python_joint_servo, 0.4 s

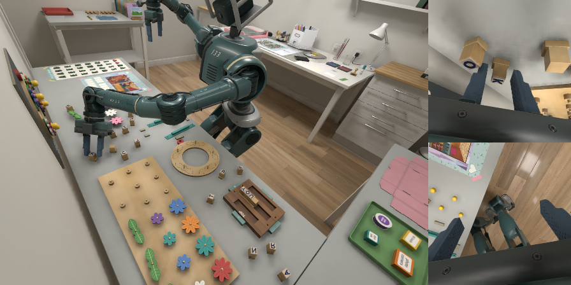R joints 134 72 -99 115 -63 114 -102, 331 -331 282, 0 -1 -100, -51 -86 1, 110. L joints 83 21 -92 60 56 -93 -69, 626 253 29, 19 50 -85, -94 34 -1, 34. Torso joints 310. Base. Camera 423 861 598, -31 -68 -66, -94 30 13
right.servo_j([2.339, 1.257, -1.731, 2.002, -1.096, 1.987, -1.782])
right.gripper.move(0.110)
left.servo_j([1.440, 0.369, -1.606, 1.046, 0.975, -1.624, -1.211])
left.gripper.move(0.034)
torso.move(0.310)
base.move(0.000, 0.000, 0.000)

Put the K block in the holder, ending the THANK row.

left.servo_j([1.440, 0.371, -1.606, 1.049, 0.975, -1.624, -1.213])
left.gripper.move(0.011)
